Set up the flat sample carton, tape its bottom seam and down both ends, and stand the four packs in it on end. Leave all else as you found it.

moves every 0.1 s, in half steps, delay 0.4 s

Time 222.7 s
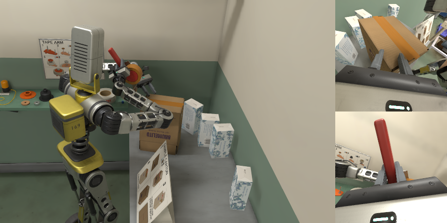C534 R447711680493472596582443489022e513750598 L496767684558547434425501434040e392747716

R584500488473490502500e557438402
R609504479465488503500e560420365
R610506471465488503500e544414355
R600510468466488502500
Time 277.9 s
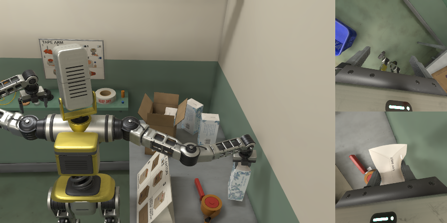C534 R616790565513596525599489490049e542742524 L340758614488598517583500556110e291724563

R453452618
R453452618
R454448613500502500500
R452444607
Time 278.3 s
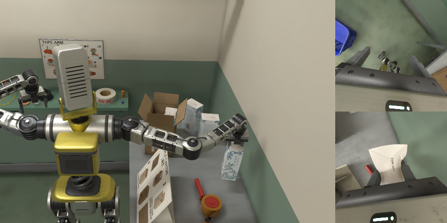C534 R607778589513596524599489489049e545737531 L340758614488598517583500556110e291724563

R449432594503500500500
R444420581506498499500
R439408567508500499500
R432400559508500499500
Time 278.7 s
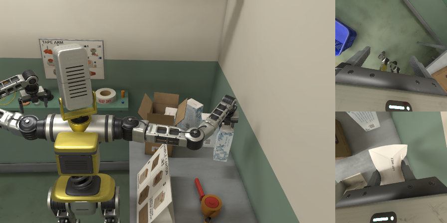C534 R597767614513596524599489488049e548734545 L340758614488598517583500556110e291724563

R429398554508498499500
R425400556508498499500
R421406558507500500500e484472571
R416412562507500500500e481462568
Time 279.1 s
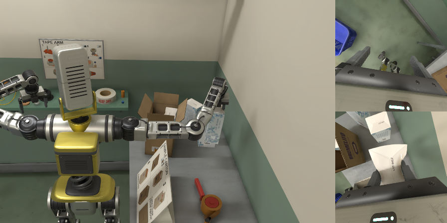C534 R583748629514595529599489488049e548732557 L340758614488598517583500556110e291724563

R412420564507498500500e476458567
R408430566506498499500e472454559
R402442569e466450557
R397450570503500500500e461452558
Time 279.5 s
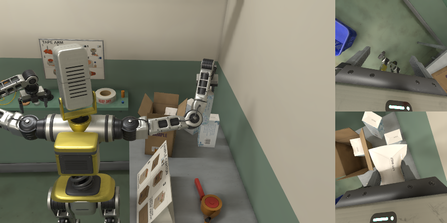C534 R566727642514593534599490488049e545726572 L340758614488598517583500556110e291724563

R391466571e457458560
R390480569497500500500e452456554
R390496569492502501500e444454551
R390506565489502502500e436462557
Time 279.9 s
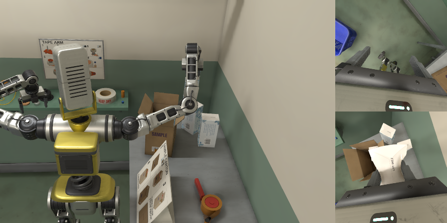C534 R545714656514592537599490489049e538716586 L340758614488598517583500556110e291724563

R401516558489502502500e437472553
R417520547489502502500e442478544
R441516531492500501500e455486533
R463512519494500501500e469494521
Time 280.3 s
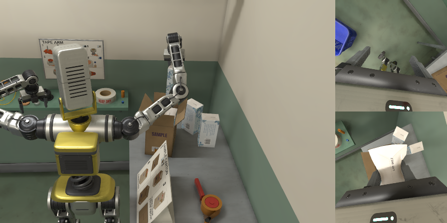C534 R521712671514594532599489488049e525706598 L340758614488598517583500556110e291724563

R483506510
hold
hold
hold
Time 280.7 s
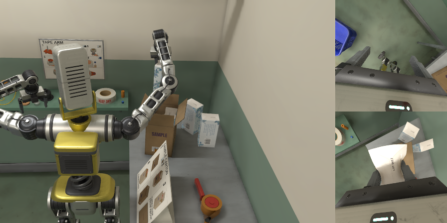C534 R507717678514596525599489488049e515703606 L340758614488598517583500556110e291724563

hold
hold
hold
hold
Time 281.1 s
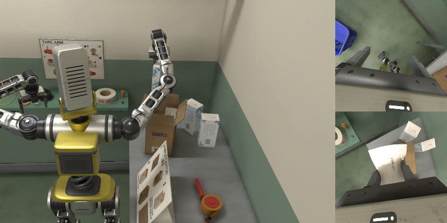C534 R506717679514596525599489488049e514703606 L340758614488598517583500556110e291724563

hold
hold
R498498499
hold
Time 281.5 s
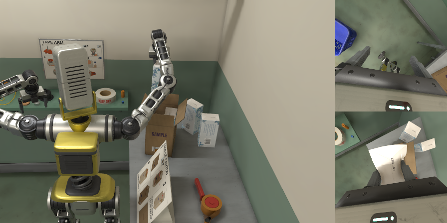C534 R506717679514596525599489488049e514703606 L340758614488598517583500556110e291724563

hold
hold
hold
hold
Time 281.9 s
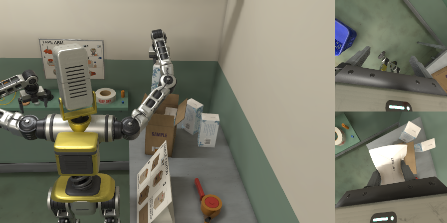C534 R506717679514596525599489488049e514703606 L340758614488598517583500556110e291724563

hold
R504510501492500501500
R509524502488500503500
R505546504490500503500
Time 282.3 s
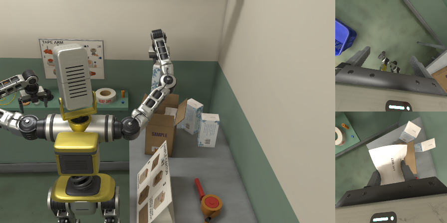C534 R506717679514596525599489488049e514703606 L340758614488598517583500556110e291724563

R499562504
R498572509
R499574512
R500568510
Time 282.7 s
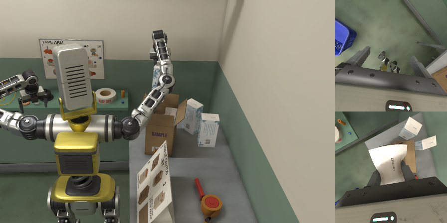C534 R507722679512598518599490488049e514705608 L340758614488598517583500556110e291724563

R500558507
R499550504e514518495
R499548502e512516497
R499554502e515522494
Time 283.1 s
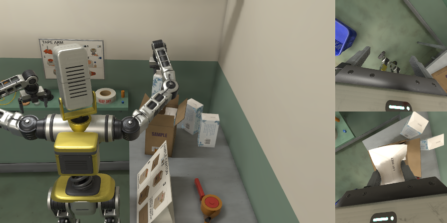C534 R507738681512598518599490488049e519713608 L340758614488598517583500556110e291724563

R498564499e515528496
R500582500e516534495
R500596500e516538495
R500602500e515540494
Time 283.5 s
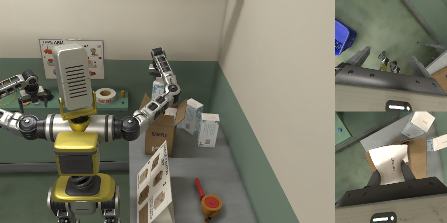C534 R507750682512598518599490488049e522718607 L340758614488598517583500556110e291724563

R500604497e513538492
R498604499
R498600499
R500590500
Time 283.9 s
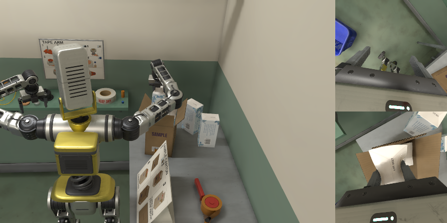C534 R507770682512598518599490488049e525726605 L340758614488598517583500556110e291724563

R500574500
R500552500
R498534499
R497520500
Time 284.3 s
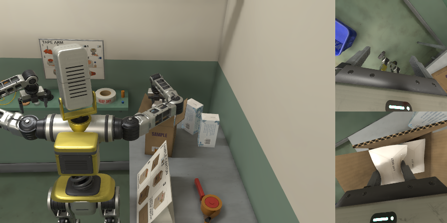C534 R507792682512598518599490488049e526735605 L340758614488598517583500556110e291724563

R500512500500500500524
hold
R503498500
hold
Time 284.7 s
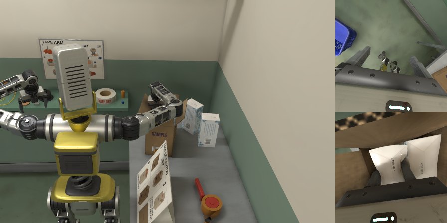C534 R506801682512598518599490488049e526738605 L340758614488598517583500556110e291724563

R503496500
hold
hold
hold
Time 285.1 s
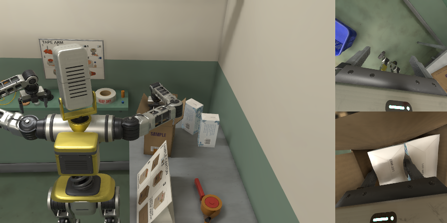C534 R507801682512598518599490489073e526738605 L340758614488598517583500556110e291724563

R503490500 L518500509500504500500
R503476500 L540498520501508498500
R506450499e505476496 L571496536503512500500
R507426498e505468494 L595496547503516500500
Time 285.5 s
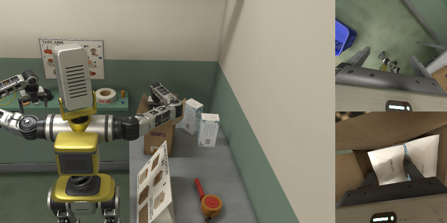C534 R507801682512598518599490489073e526738605 L340758614488598517583500556110e291724563

R510406490500502500500e508464493 L612496555503520500500
R507396478500504500537e512462487 L618496559503520500500
R495402451499508502500e524466468 L621496559503520500500
R479420421500512503500 L619496558503520500500
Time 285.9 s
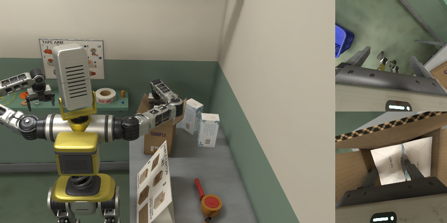C534 R508791682512598519599490488073e527734604 L354757622490598519587499549110e298719577

R465438398500518503500 L615496557502520501500
R452450381501520506500 L606494553502518501500
R448458373501522506500 L580496540502514501500e574486538
R447462372502522507500 L552496527503510500500
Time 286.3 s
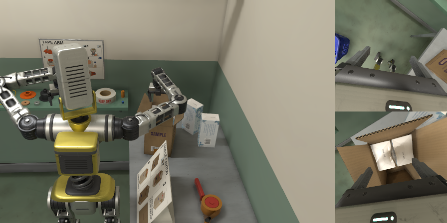C534 R507771672512598518598491483110e532727597 L380757634493597522594499535110e316713599

R447466377502520507500 L525496514
R451472385500520507500
R464480412500516507500
R476490442499510504500
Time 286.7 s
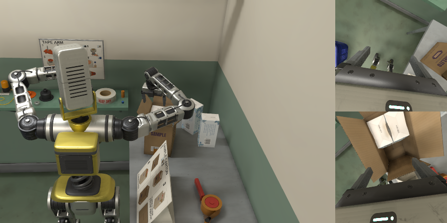C534 R497760645511597519594495467110e540726586 L398756643494597523597500525110e333710608

R487496470
hold
hold
hold
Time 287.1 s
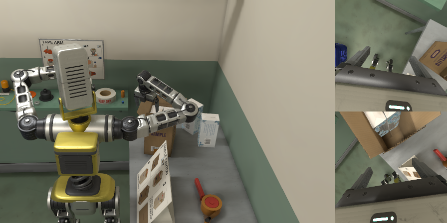C534 R489756626510598520590500457110e542726580 L399756644494597523597500524110e333711609

hold
hold
R499502502
hold
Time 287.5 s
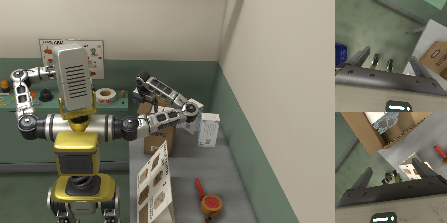C534 R489755625510598519590500457110e542726580 L399756644495597523597500524110e333711609

hold
hold
hold
B502500500
